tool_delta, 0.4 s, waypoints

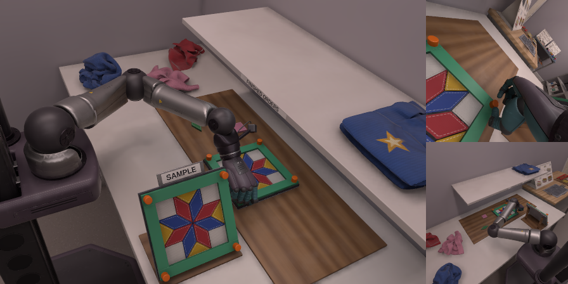R 131 813 728, -7 100 -5, 62 0 -79, 12, tips 17 28 107, 17 66 108, 6 43 72, -10 40 64, -21 40 58. Base. Camera 851, 4 64 77, 100 -7 0

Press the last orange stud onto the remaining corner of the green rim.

R499499487500499500499t501500500i500499500m500500501r500500502l500500502 B500500500
